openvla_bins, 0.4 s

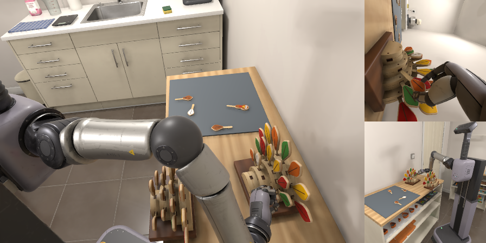R 241 201 644, 78 3 62, -17 -95 26, 15, tips 13 20 104, 13 58 105, 5 37 56, -9 35 49. Base. Camera 712, -11 -74 -67

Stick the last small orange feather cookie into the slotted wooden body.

128 127 129 128 128 128 1 128 128 128 128 128 128 128 128 128 128 128 128 128 128 128
